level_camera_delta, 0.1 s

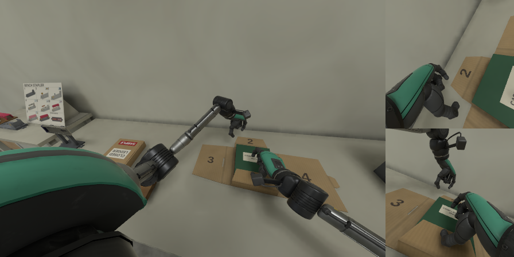R 200 438 329, -22 85 49, 26 -43 86, 39, tips 16 10 117, 15 85 118, 6 43 75, -10 40 66, -22 40 60. L 195 431 525, 2 100 -6, -79 -2 -62, 41, tips 15 -9 117, 15 -86 119, 6 -44 75, -10 -40 66, -22 -39 60. Base. Camera 495, -5 59 81, 100 9 0

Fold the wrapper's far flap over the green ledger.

R500510502501500500508t495492501i500500500m500500500r500500500l501500500 L505507520505507506501t500500500i500500500m500500500l500500500
